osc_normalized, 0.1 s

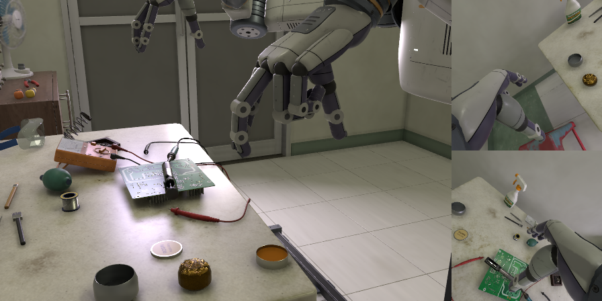R 589 -209 1063, 0 0 -100, 100 0 0, 96, tips 15 -12 123, 21 106 124, 4 106 125, -13 107 122, -28 104 102. L 570 256 1003, 0 0 -100, -100 0 0, 96, tips 15 12 123, 23 -106 124, 6 -106 125, -10 -39 70, -22 -39 64. Camera 799 686 1147, -32 -89 -31, -94 34 -2

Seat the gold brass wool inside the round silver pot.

[0.000, 0.000, 0.000, 0.000, 0.000, 0.000, -1.00, 0.000, 0.000, 0.000, 0.000, 0.000, 0.000, 0.000, 0.000, 0.000, 0.000, 0.000, 0.000, 0.000, 0.000, 0.000, 0.003, -0.008, -0.013, 0.001, 0.001, -0.007, -1.00, 0.000, -0.039, 0.003, 0.003, 0.025, 0.003, 0.003, 0.041, 0.000, 0.000, -0.004, -0.013, 0.000, 0.000, 0.000]
